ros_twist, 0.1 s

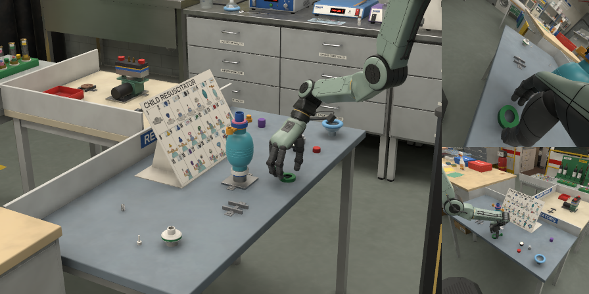R 475 56 34, 0 0 -100, 7 100 0, 62, tips 19 15 149, 31 97 150, 8 97 150, -13 48 80. Base. Camera -903 1617 994, 68 -62 -39, -68 -73 -2

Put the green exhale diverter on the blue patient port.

twist: {linear: {x: 0.002, y: 0.000, z: -0.039}, angular: {x: 0.00, y: 0.00, z: 0.00}}
gripper: {position: 0.062}
thumb: {thumb_x: 0.000, thumb_y: 0.000, thumb_z: 0.000}
index: {index_x: 0.000, index_y: 0.000, index_z: 0.000}
middle: {middle_x: 0.000, middle_y: 0.000, middle_z: 0.000}
ring: {ring_x: 0.000, ring_y: 0.000, ring_z: 0.000}
cmd_vel: {linear: {x: 0.000, y: 0.000}, angular: {z: 0.00}}
